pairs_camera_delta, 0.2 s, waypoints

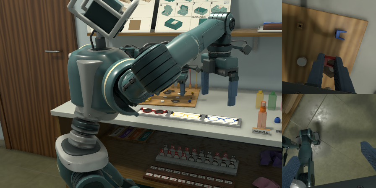R 227 5 846, 5 95 31, 42 27 -87, 110. L 235 -6 1604, 6 94 33, -30 33 -89, 18. Base. Camera 1365, -5 -95 -31

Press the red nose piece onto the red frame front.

R: position x=+0 y=+0 z=+0 | L: position x=-39 y=+12 z=-32 rotation rx=-0.4 ry=+1.3 rz=+0.7 grip=-7 | base forward=+0 left=+0 turn_left=+0.0
